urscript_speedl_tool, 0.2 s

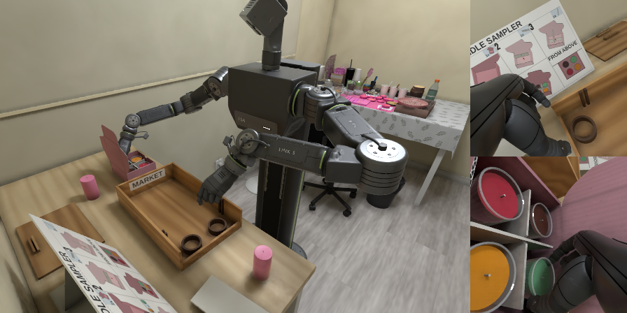R -521 631 997, -42 91 -5, 13 1 -99, 31, tips 13 9 104, 13 67 105, 5 38 52, -8 36 47, -18 35 43. L -67 471 568, -22 95 21, 71 0 70, 34, tips 13 -7 104, 13 -71 105, 5 -36 62, -8 -34 55, -18 -33 50. Base. Camera 682, 1 51 86, 100 -1 0

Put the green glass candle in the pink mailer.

speedl(in_tool([0.000, 0.000, 0.000, 0.00, 0.00, 0.00]), a=5) # right
rq_move(205) # right
set_thumb([0.000, 0.000, 0.000]) # right
set_index([0.000, 0.000, 0.000]) # right
set_middle([0.000, 0.000, 0.000]) # right
set_ring([0.000, 0.000, 0.000]) # right
set_little([0.000, 0.000, 0.000]) # right
speedl(in_tool([0.000, 0.000, 0.000, 0.00, 0.00, 0.00]), a=5) # left
rq_move(147) # left
set_thumb([0.000, 0.000, 0.000]) # left
set_index([0.000, 0.000, 0.000]) # left
set_middle([0.000, 0.000, 0.000]) # left
set_ring([0.000, 0.000, 0.000]) # left
set_little([0.000, 0.000, 0.000]) # left
set_base([0.000, 0.000, 0.00])
